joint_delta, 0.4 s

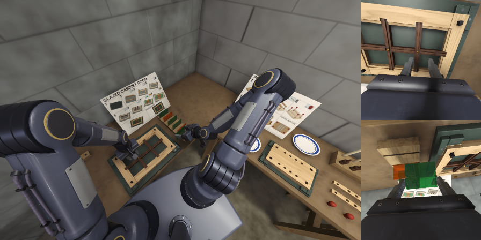R joints 55 37 24 143 -27 -32 -39, 381 -226 93, 67 32 -68, -36 93 8, 84. L joints -35 47 -24 118 -5 24 40, 380 96 73, 0 0 -100, -30 95 0, 39. Torso joints 582. Base. Camera 37 -36 768, 52 -27 -81, -46 -89 0

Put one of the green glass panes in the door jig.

R166443402349696931644495 L678441493447455549346501 B500500500
